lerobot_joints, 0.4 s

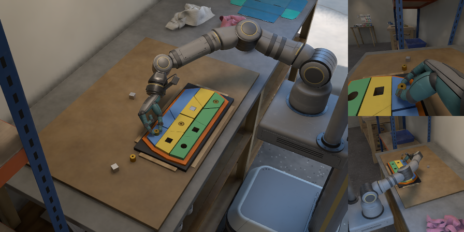R joints 1 74 69 63 -11 48 -14, 437 435 898, -62 37 -69, 50 87 2, 6, tips 13 26 104, 13 52 105, 6 38 53. Torso joints 481. Base. Camera -33 1183 1798, 34 -64 -69, -88 -48 1
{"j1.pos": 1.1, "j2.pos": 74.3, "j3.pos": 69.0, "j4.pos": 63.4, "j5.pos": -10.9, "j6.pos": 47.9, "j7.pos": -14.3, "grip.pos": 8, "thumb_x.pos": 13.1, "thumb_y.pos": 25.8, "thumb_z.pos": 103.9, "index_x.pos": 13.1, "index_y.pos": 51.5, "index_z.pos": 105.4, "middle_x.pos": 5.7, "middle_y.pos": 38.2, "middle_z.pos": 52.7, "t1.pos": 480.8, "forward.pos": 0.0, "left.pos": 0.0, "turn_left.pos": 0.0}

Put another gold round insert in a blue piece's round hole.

{"j1.pos": 1.1, "j2.pos": 74.3, "j3.pos": 69.0, "j4.pos": 63.3, "j5.pos": -10.9, "j6.pos": 47.9, "j7.pos": -14.3, "grip.pos": 10, "thumb_x.pos": 13.0, "thumb_y.pos": 24.7, "thumb_z.pos": 104.0, "index_x.pos": 13.1, "index_y.pos": 52.6, "index_z.pos": 105.5, "middle_x.pos": 5.7, "middle_y.pos": 37.7, "middle_z.pos": 53.4, "t1.pos": 480.8, "forward.pos": 0.0, "left.pos": 0.1, "turn_left.pos": 0.0}
